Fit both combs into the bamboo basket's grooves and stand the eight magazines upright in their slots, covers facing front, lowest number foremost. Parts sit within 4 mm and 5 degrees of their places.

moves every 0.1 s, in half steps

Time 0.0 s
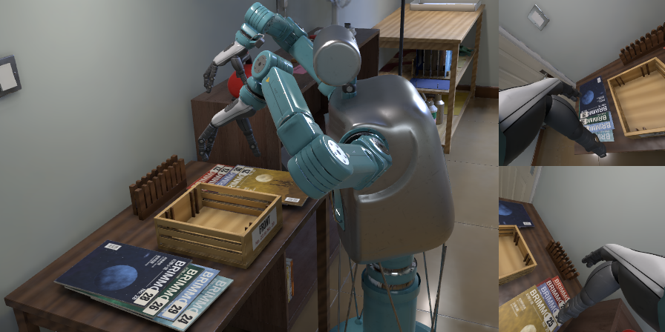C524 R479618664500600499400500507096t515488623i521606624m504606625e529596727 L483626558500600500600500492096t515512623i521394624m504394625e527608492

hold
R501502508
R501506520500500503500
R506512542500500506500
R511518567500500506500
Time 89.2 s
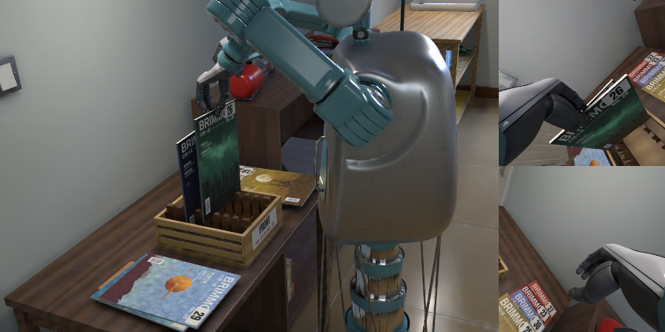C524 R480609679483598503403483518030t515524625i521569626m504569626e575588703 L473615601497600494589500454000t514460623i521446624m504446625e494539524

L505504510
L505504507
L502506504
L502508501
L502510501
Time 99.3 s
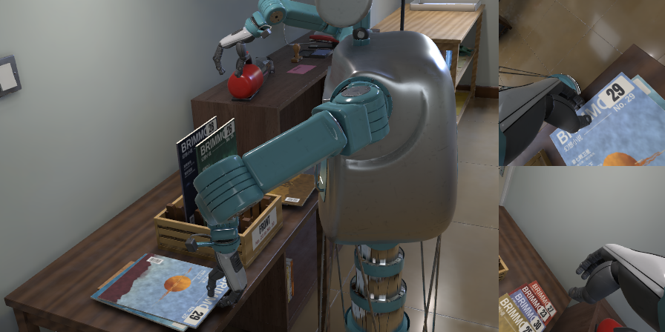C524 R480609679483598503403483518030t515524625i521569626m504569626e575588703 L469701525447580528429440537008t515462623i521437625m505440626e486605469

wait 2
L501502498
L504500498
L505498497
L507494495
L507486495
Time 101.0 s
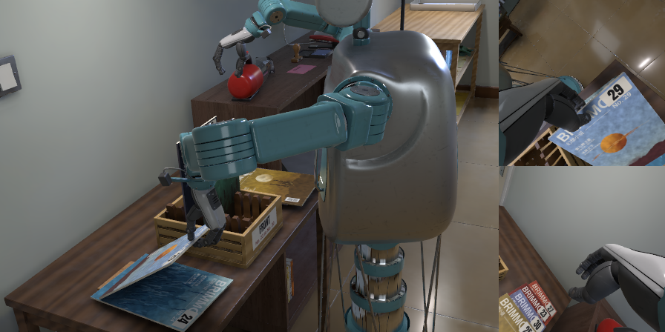C524 R480609679483598503403483518030t515524625i521569626m504569626e575588703 L459662530450582527427443538001t516459622i520443624m505443624e486585467

L440416533498500496500i500505498m500506498
L437424533498500496500t501490496
L437428533497500497500i500505498
L441434531497500495500m500506498
L445436530497498495500
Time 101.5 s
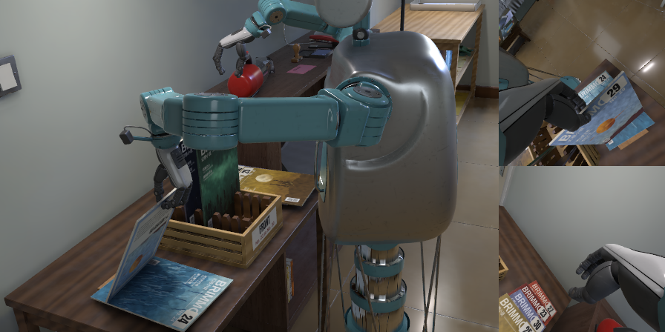C524 R480609679483598503403483518030t515524625i521569626m504569626e575588703 L443642539454585525424448539000t516459623i521444623m504445624e480577478

L454440526495494493500t500489496
L460442521497488492500e487476552
L469444518498478490500e492476546
L475446513498468490500e493478544
L482454511496454489500t500487495i500506498e493484544
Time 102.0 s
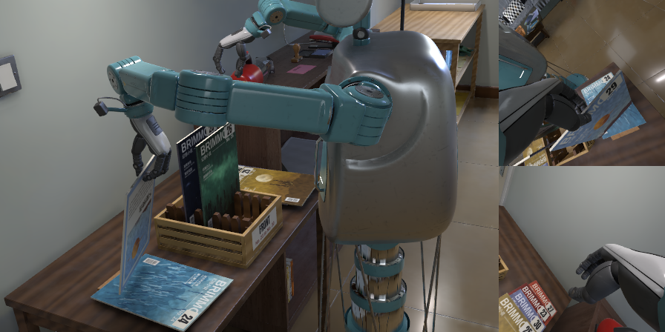C524 R480609679483598503403483518030t515524625i521569626m504569626e575588703 L434627543459590513413457524000t516459623i521443623m504446624e477571492

L485456511498440487500e496490539
L488460511499430489500e498494530
L489464509501422490500e498494524
L488468508504414490500e500492516
L486470507505412491500e500492506
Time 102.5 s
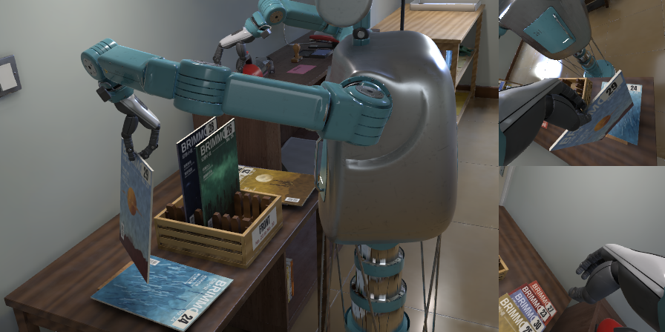C524 R480609679483598503403483518030t515524625i521569626m504569626e575588703 L431618545470594488415467459000t516459623i521443624m504445624e476569500

L486470507507412492500e502490494
L488470508508410494500e507484482
L489472506510410495500t499487495
L488474505511410496500
L489476506513410498500e519480450
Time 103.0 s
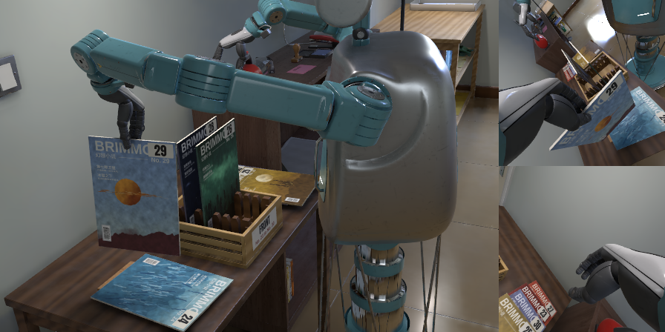C524 R480609679483598503403483518030t515524625i521569626m504569626e575588703 L428611546490597479472477407000t516459623i521443624m504445624e478566494

L492480509513410500500e524474447
L495482512515410505500e527472447
L498486514516412506500e532464454
L498490517515414507500e533456471
L500492518512416508500e533448489
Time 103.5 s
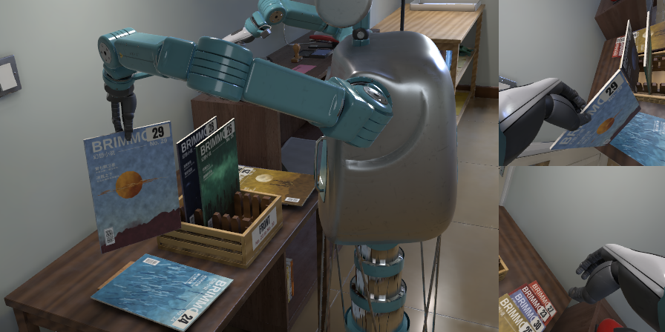C524 R480609679483598503403483518030t515524625i521569626m504569626e575588703 L427607550500599487551489414000t516459623i521443624m504445624e486557483

L501496520512424508500e527456499
L503498518511434509500e515472505
L501500514508446507500e508484507
L501498511506458505500t498488495e505486512
L501498508505472504500e505488510
